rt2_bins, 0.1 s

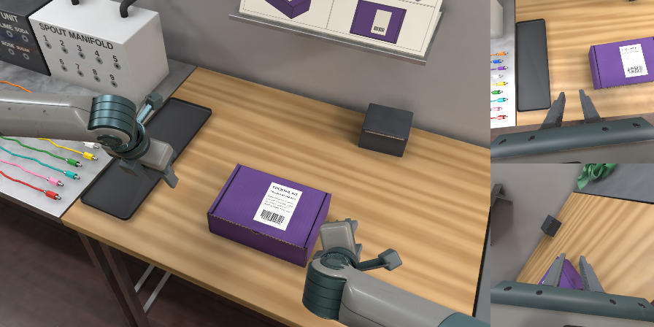R 646 -200 1016, 80 2 -60, -53 -46 -71, 36. L 609 209 1029, 35 1 -94, 3 -100 0, 36. Base. Camera 111 -246 1785, 60 31 -74, 44 -90 -2

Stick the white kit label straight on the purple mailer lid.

1 128 128 128 128 128 128 184 128 128 128 128 128 128 184 128 128 128
